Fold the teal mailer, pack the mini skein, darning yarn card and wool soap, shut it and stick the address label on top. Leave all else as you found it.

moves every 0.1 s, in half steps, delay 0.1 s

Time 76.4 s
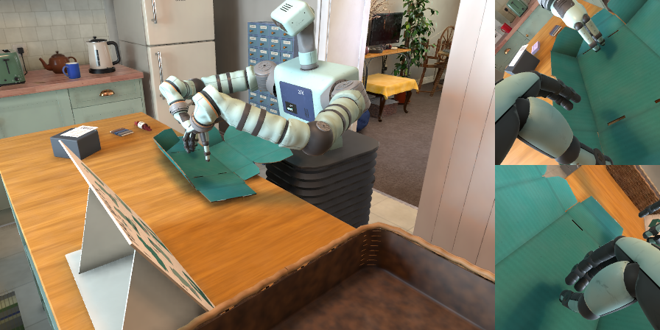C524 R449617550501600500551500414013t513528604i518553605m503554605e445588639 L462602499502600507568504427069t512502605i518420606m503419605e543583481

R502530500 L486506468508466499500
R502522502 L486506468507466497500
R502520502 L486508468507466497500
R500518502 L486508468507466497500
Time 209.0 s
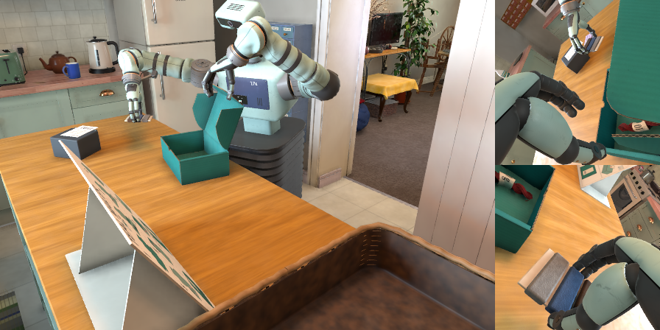C524 R403594569507600501508500400054t512507604i518574605m503574605e376558665 L478563516490599502592510461044t513489605i518433605m504432605e557560533

R565476426498468500500
R571486434498466500500
R579496442498464500500
R585506453498464500500
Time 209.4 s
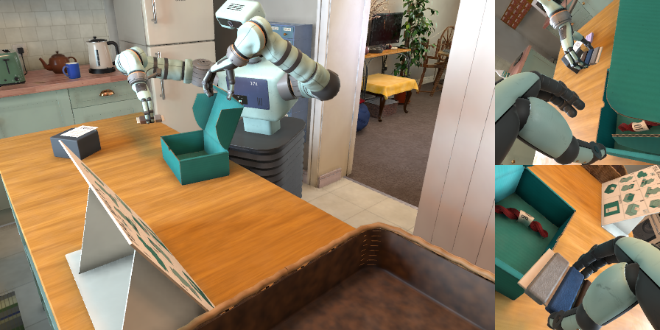C524 R417591553507600503533500406054t512507604i518574605m503574605e378561643 L478563516490599502592510461044t513489605i518433605m504432605e557560533

R589516467498466500500
R592526478498468500500
R587530487500470498500
R570526493500476498500
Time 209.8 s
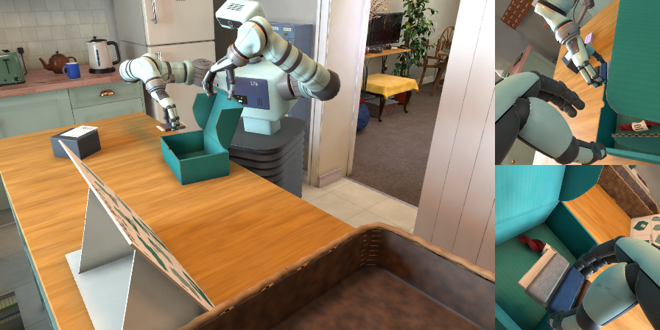C524 R437596546505600504557500418054t512507604i518574605m503574605e383565626 L478563516490599502592510461044t513489605i518433605m504432605e557560533

R548518497498484500500
R525508501500492500500
R509500502
hold
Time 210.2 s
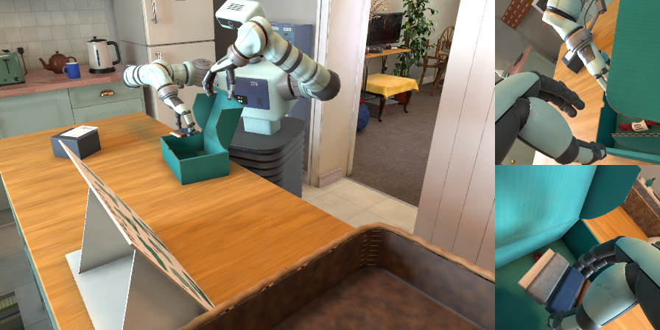C524 R446599545505600505565500424054t512507604i518574605m503574605e387569620 L478563516490599502592510461044t513489605i518433605m504432605e557560533

hold
R498498502
hold
R500512502
R500536502
R500558502
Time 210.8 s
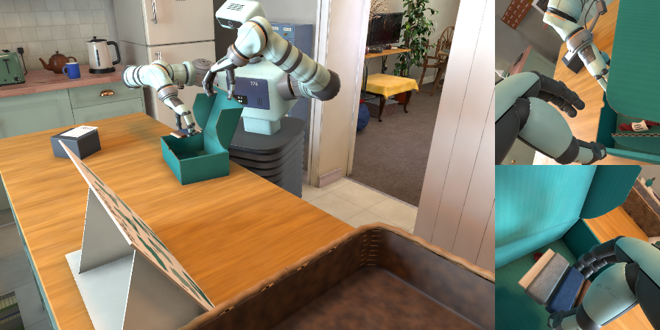C524 R446601545505600505565500424054t512507604i518574605m503574605e387570620 L478563516490599502592510461044t513489605i518433605m504432605e557560533

R500572502
R501570504
R501556504
R501542504
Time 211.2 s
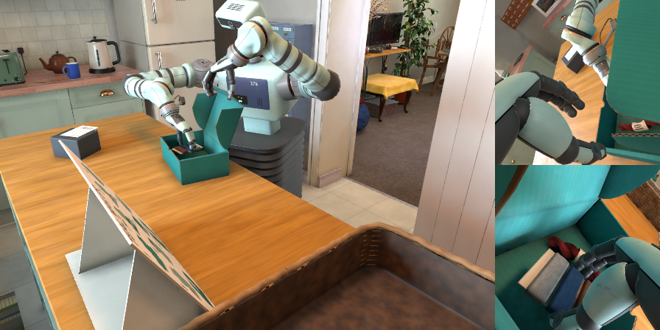C524 R446616545505600505565500424054t512507604i518574605m503574605e387578620 L478563516490599502592510461044t513489605i518433605m504432605e557560533

R502530502
R502518502498500500500
R500506502
hold
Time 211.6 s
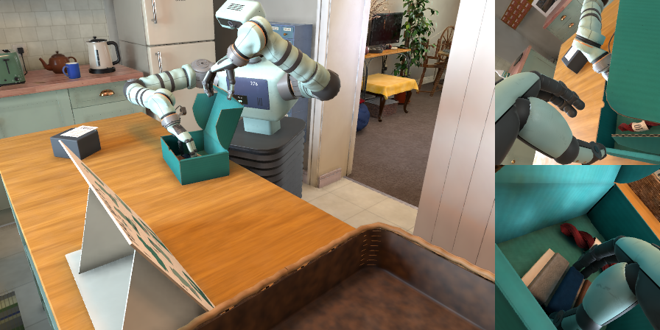C524 R446623545505600505565500424054t512507604i518574605m503574605e387583621 L478563516490599502592510461044t513489605i518433605m504432605e557560533

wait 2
Rt500508500i500495500m500498500
Rt499500500i500499500m500499500
Rt500499500i500501500m500501500
Rt500499500i500502500m500502500
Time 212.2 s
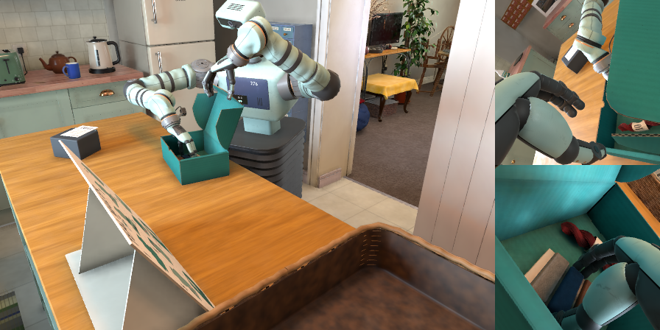C524 R446624545505600504565500424055t512506604i518574605m503574605e387583621 L478563516490599502592510461044t513489605i518433605m504432605e557560533

Rt500499500i500503500m500503500
Rt500498500i500503500m500503500
Rt501492500i500507500m500507500
Ri500505500m500505500
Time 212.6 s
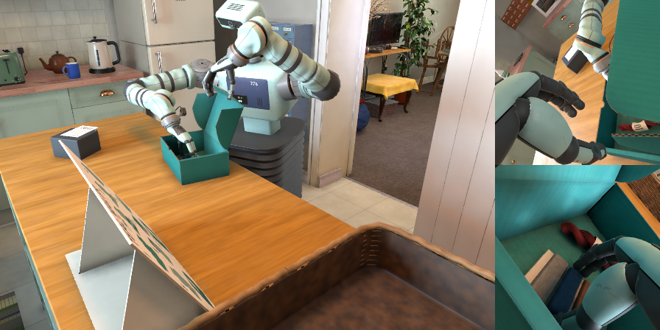C524 R446624545505600504565500424060t511504604i518577605m503577605e387583621 L478563516490599502592510461044t513489605i518433605m504432605e557560533

hold
hold
hold
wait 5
R500480502
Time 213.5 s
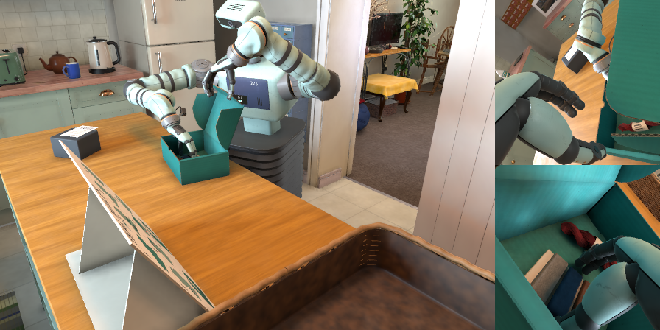C524 R446624545505600504565500424072t512497604i518582605m503582605e387583621 L478563516490599502592510461044t513489605i518433605m504432605e557560533

R500450502
R500424502
R503408504
R493412507500504500500
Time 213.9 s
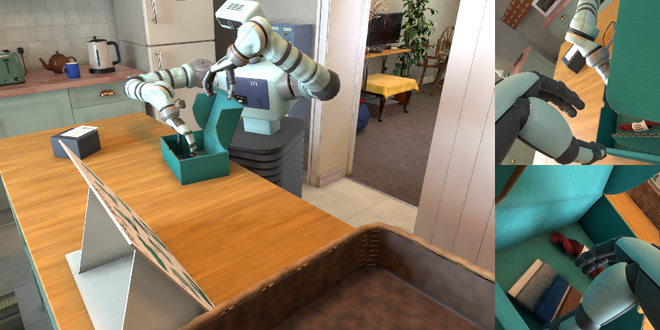C524 R446614545505600504565500424072t512497604i518582605m503582605e387578620 L478563516490599502592510461044t513489605i518433605m504432605e557560533

R474428515500512500500
R452450527500520500500
R434470539500528500500
R423480545500534500500
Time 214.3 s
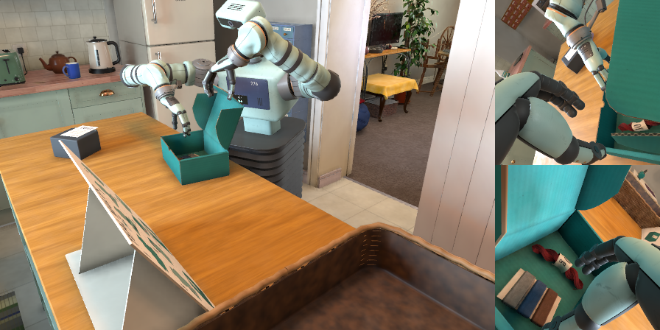C524 R440599548505600503558500418072t512497604i518582605m503582605e384568625 L478563516490599502592510461044t513489605i518433605m504432605e557560533

R421484546502536500500
R423484543502534500500
R423484543500534500500
R421484544500536500500
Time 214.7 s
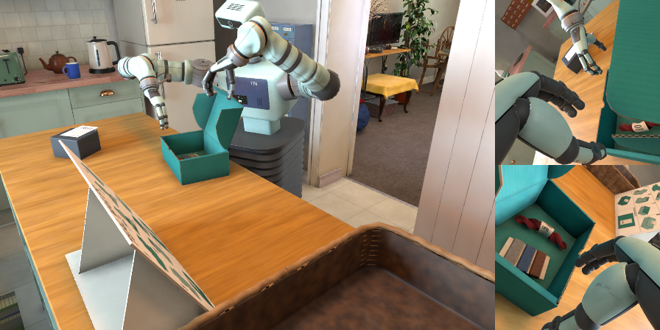C524 R423595557507600502535499406072t512497604i518582605m503582605e378563642 L478563517490599502592510461044t513489605i518433605m504432605e557560533

R423484545500534502500
R423486545502534502500
R423490543502536500500
R425494543500534500500
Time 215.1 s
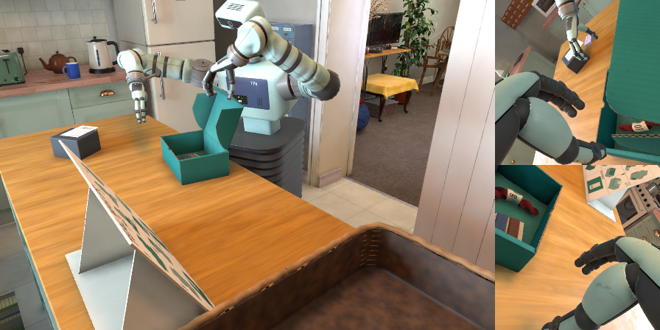C524 R405593567507600500508500400072t512497604i518582605m503582605e376559659 L478563517490599502592510461044t513489605i518433605m504432605e557560533

R425498543500534502500
R423502543500536502500
R421506546500536500500
R423512545500534500500
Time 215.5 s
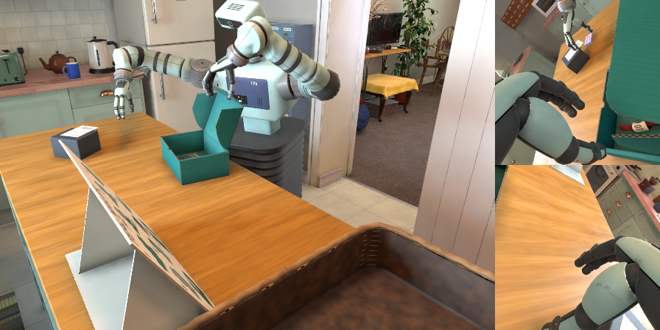C524 R388593576507600498481500402072t512497604i518582605m503582605e377556673 L478563517490599502592510461044t513489605i518433605m504432605e557560533

R423518543502534502500
R423522543502534502500
R423524543500536502500
R425524543500536502500
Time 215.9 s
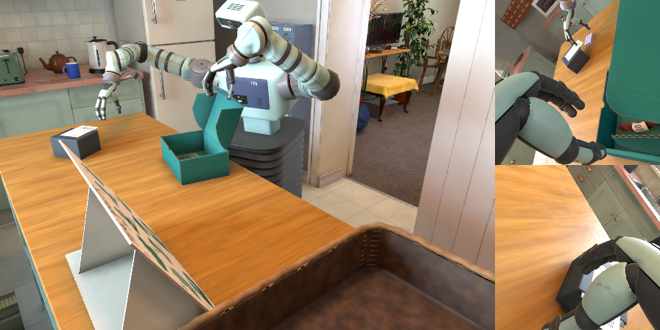C524 R370597586507600497456500410072t512497604i518582605m503582605e380554682 L478563517490599502592510461044t513489605i518433605m504432605e557560533

R425526545500534500500
R425526545500534500500
R423526545500536502500
R427524542500534502500
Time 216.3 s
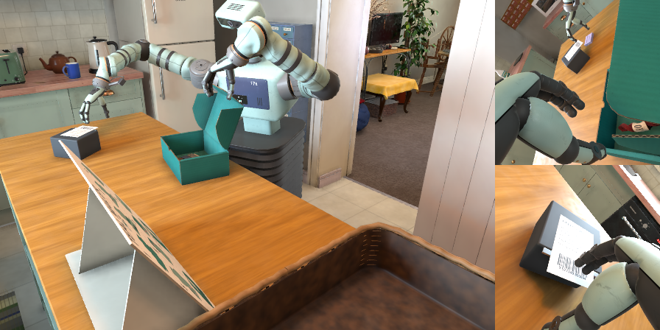C524 R352604595506600495434500425072t512497604i518582605m503582605e382553687 L478563517490599502592510461044t513489605i518433605m504432605e557560533

R432522539500532502500
R443518533500526502500
R460512524500520502500
R478506512500512502500
